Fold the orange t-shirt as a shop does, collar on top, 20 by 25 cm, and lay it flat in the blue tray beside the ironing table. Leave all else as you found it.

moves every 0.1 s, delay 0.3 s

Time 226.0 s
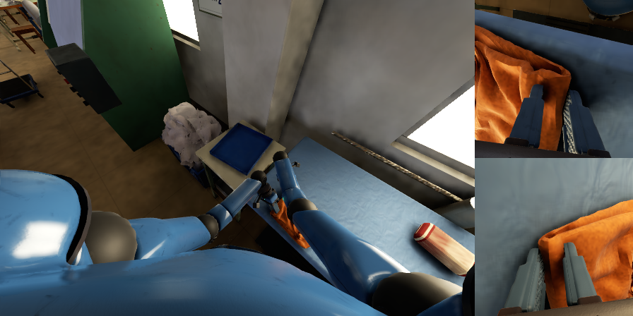C555 R578711338536582456556443440024e557636288 L552711313543582462444557560025e474647277 E510555

hold
hold
hold
hold
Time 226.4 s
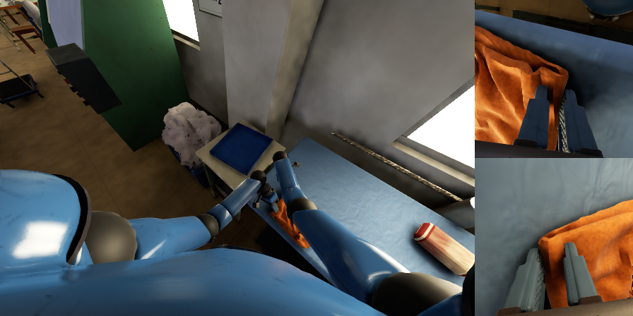C555 R577712338536582456556443440024e557635289 L551712314543582462444557560015e474647278 E510555

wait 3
R500500500500500500493 L500500500500500501492
R500500499500500500493 L500500500500500501492
R500500500500500500493 L500500499500500500492
L500500499
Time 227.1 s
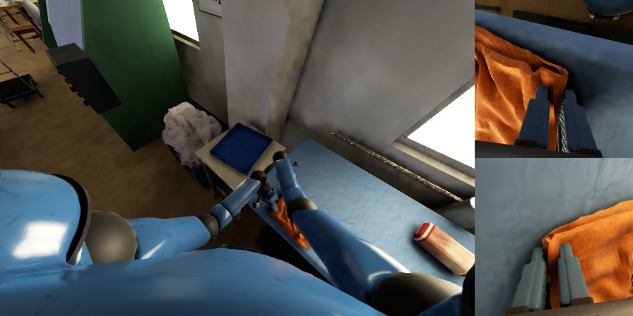C555 R577711338536582456556443440015e557635289 L551712314543582462444557560015e474647278 E510555

R500500500500500500495 L500500500500500500495
R500500500501500500495
R500500500501500500495
R500500499500500500500
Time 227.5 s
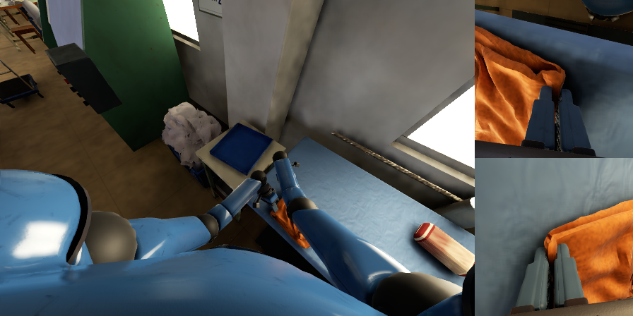C555 R577711338536582456556443440009e557635289 L551712314543582462444557560008e474647278 E510555

hold
hold
hold
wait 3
R499498501501500501500 L499497500501500500500
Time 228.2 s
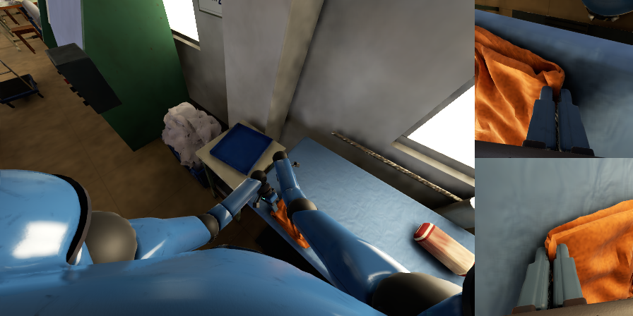C555 R577711338537582456556443440008e557636289 L551712314543582462444557560006e474647278 E510555

R498495502502500502500 L498494501502500501500
R498493502502501502500 L497493502503500502500
R498492502502501502500 L497492503504500502500
R498492502503500503500 L497491503504500502500
R497492503503500503500 L497490502504500502500
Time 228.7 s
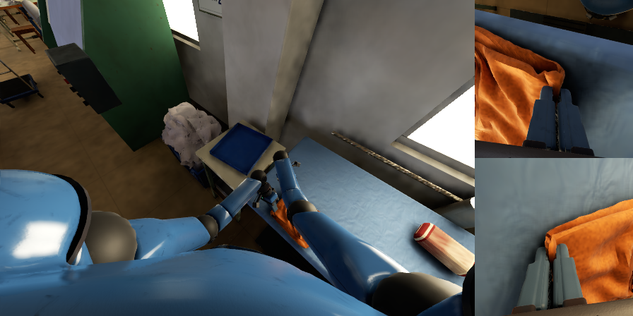C555 R577710338534584458557445439008e557637287 L551710314542584465443555561006e473648277 E510555

R497491503503501503500 L497490503504499502500
R497490503503501503500 L497490503504499502500
R497490503503501503500 L496489503505500502500
R497489503503501503500 L496489504505500502500
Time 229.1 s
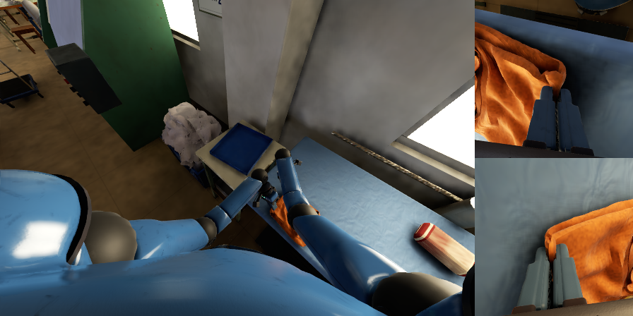C555 R575706340530587461559451436008e558639284 L549705315539587470441549564006e472648275 E510555

R497489503503501503500 L495489504505500503500
R496489503503501504500 L495488505505500503500
R496489504504501504500 L496488505505501503500
R496489504505501504500 L495488505506502504500
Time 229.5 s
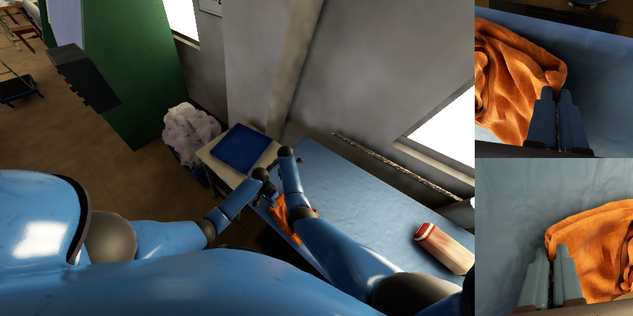C555 R574701341526590465561457433008e558640282 L547701317536590477439542567006e471649273 E510555

R495488504505502505500 L495487506507502504500
R496487505506502505500 L494487506507502504500
R496487505506502505500 L494487506507502504500
R496487505506502505500 L494487507507502504500
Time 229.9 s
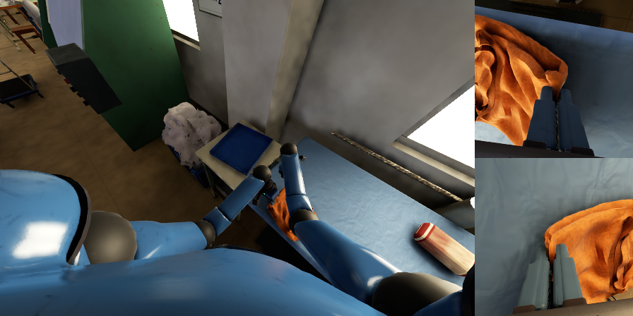C555 R572696343519594471562466429008e559641280 L545695320531594485438532572006e471649272 E510555

R495487505506503505500 L493486508507502504500
R495487505506503505500 L493486508507502504500
R495486505507502505500 L493486507507502505500
R495486505507502505500 L494486508507502505500
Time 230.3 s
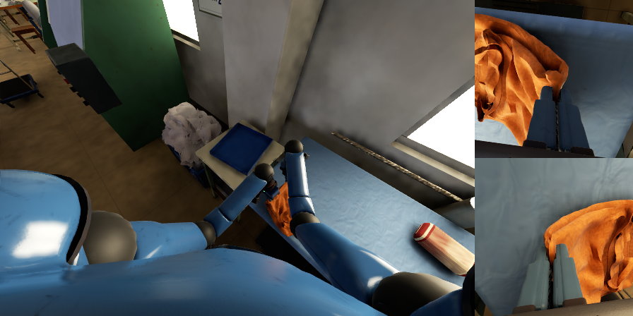C555 R570691345510597479562477425007e560642278 L542690323525597494439520576006e471649272 E510555

R495487505507503505500 L493486508507502505500
R496486506507503505500 L493485508508503505500
R495486506507502506500 L493485508508503505500
R495485506507502506500 L492485509508503505500
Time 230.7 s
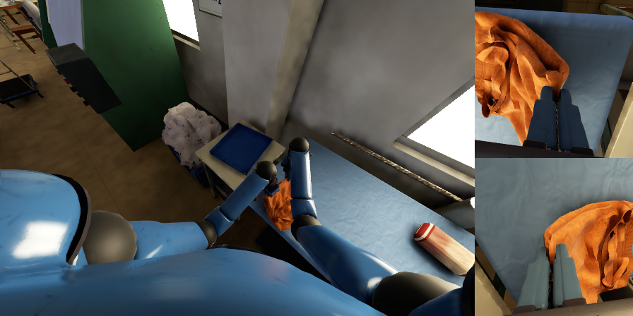C555 R568684347502599490560490421007e561644276 L539683326518598504440508580006e473649272 E510555

R495484505507503505500 L492485509508503504500
R495484505508504505500 L493486509508504504500
R495485506508505505500 L493485509508504505500
R495485506508505505500 L493485510508504505500
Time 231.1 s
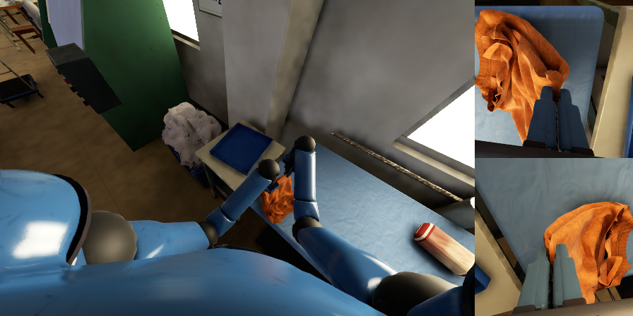C555 R566678350494600500557504418007e562644274 L536677330511598515444494583006e473648272 E510555

R495485506509504505500 L493485510509504505500
R495485506509504505500 L493485510509504505500
R496484506509505505500 L493485511509504505500
R496484505508505505500 L493485511508504505500
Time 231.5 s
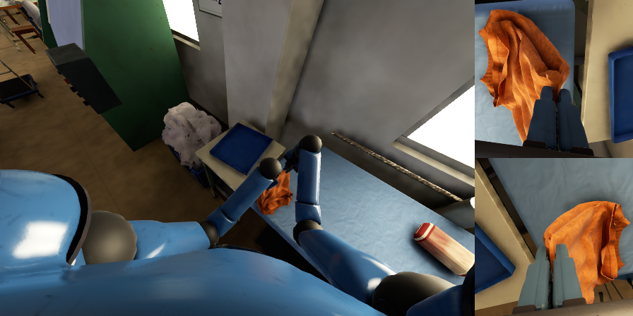C555 R564671353487598514551519416007e562645272 L533670335506596527450479584006e475648272 E510555

R495485505508504505500 L493485510508505505500
R495485506509504505500 L493485510508505504500
R496485506509505504500 L493486511508505504500
R496485505508505504500 L493486511508505504500
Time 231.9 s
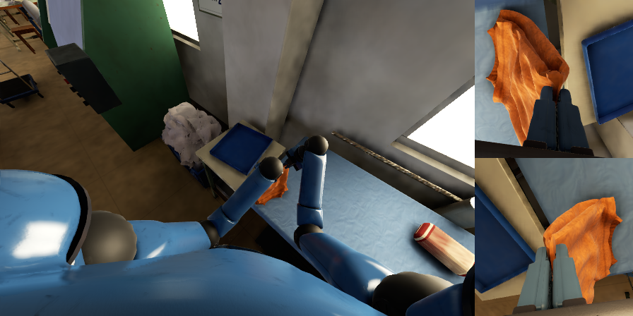C555 R562664355481594527543533416007e563646269 L530664339501592538458465584006e475648273 E510555

R496485505507506504500 L494486510507505503500
R496484504507507503500 L494486510506506503500
R496484503507507502500 L494486510506506503500
R495485503507507502500 L493486510506506502500
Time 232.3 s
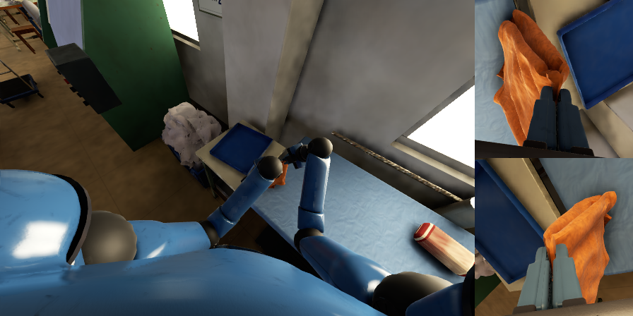C555 R560658358478589540534545418007e563647267 L527658344499587549467454582006e475648272 E510555

R495486503507507503500 L493487510506506502500
R495486503507507503500 L494487510506506502500
R496486502506507502500 L494488509506506502500
R496488502506507502500 L494489510506506503500
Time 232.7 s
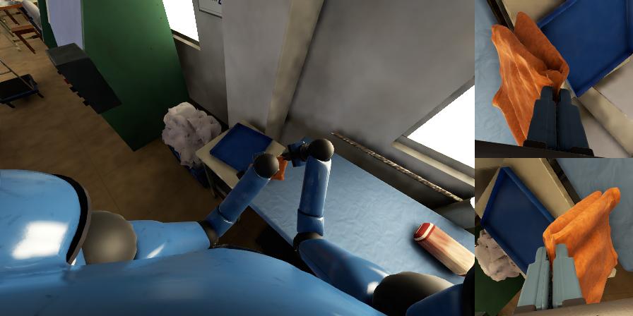C555 R558651359480583551523555420007e561648264 L524652349501583556477446581006e474648273 E510555

R495489502506507502500 L494490510506505503500
R496491501505507502500 L495490510505505502500
R496491501504507501500 L495491509504506501500
R496492501504507501500 L495492509504507501500
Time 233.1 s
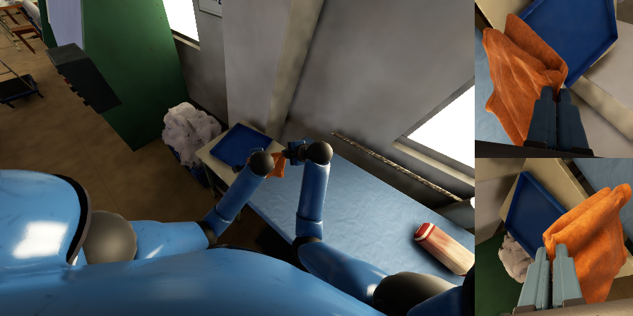C555 R556646360483578561513563423007e560649262 L521647353503578563486438577005e473649273 E510555

R496493501503507501500 L495493510504508501500
R496494500502507500500 L496493509503508501500
R496494500503507500500 L495493509503507501500
R496495499503507500500 L496494509503506501500
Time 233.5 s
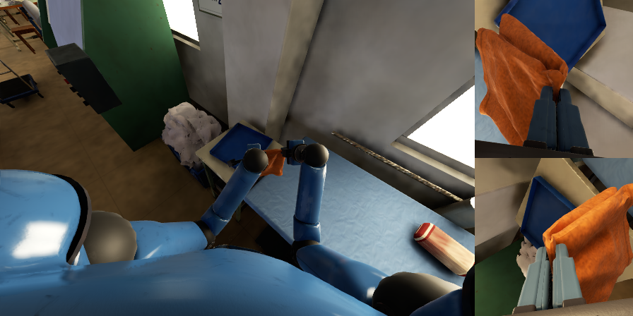C555 R554642360489574566503567426007e559650260 L519643357509574567495433574005e471649273 E510555

R496495499502507500500 L496495509503506501500
R496496500502506500500 L496495509503506501500
R497496500502506500500 L496496508502506501500
R496497499502506501500 L497496507502505501500
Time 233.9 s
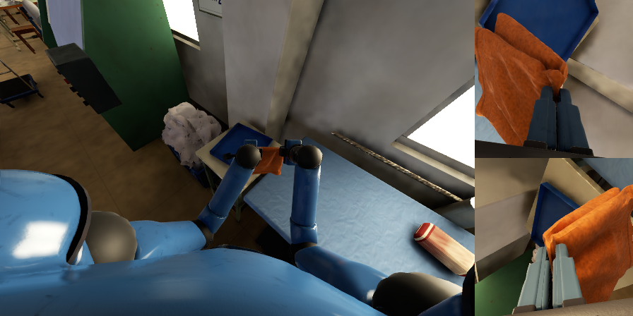C555 R552640360496572570496569428007e557650259 L517641362514571569503430572005e469649274 E510555

R496497499502505501500 L497496507502505500500
R497498499502504500500 L497496506502505500500
L498498504
hold
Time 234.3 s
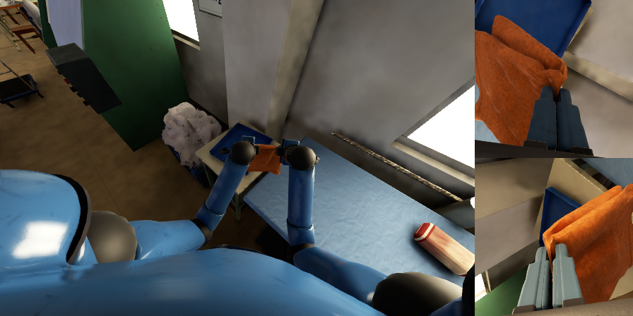C555 R551639360502570572489571431007e555650258 L516639365519570569510428569005e468649275 E510555

R500499500
hold
hold
hold
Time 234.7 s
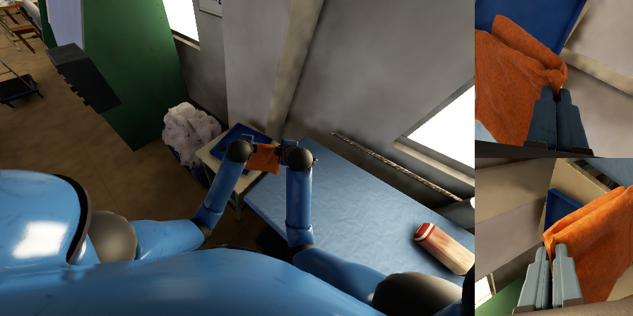C555 R551639360503569572488572432007e555650258 L515639366521569570512428568005e467649275 E510555

hold
hold
hold
hold
hold
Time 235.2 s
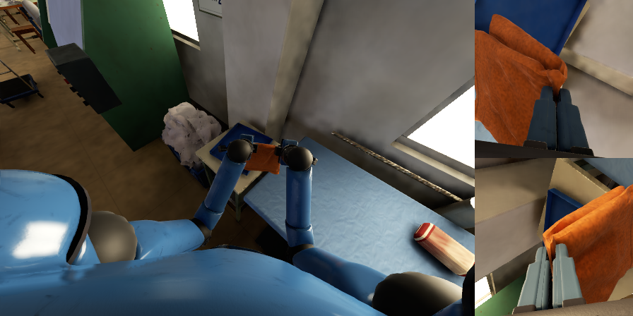C555 R551639360503569572488572432007e555650258 L515639366521569569512428568005e467649275 E510555

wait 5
B501504498
B504511494
B508519489
B512527484
B515536480
B518543476
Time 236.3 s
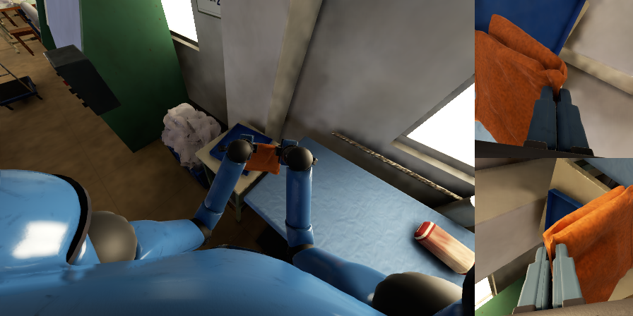C555 R550638361503569572488572432007e554650259 L515639366521569570512428568005e466649276 E510555

B520548472
B523553468
R500500500 B524556466
B526559465
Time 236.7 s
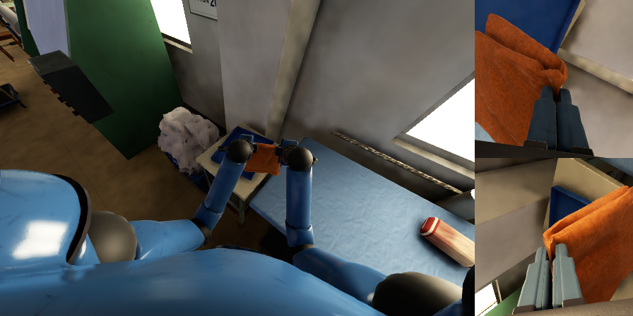C555 R551639360503569572488572432007e555650258 L515639366521569570512428568005e467649275 E510555

B526561464
B527562463
B527562463
B526560465
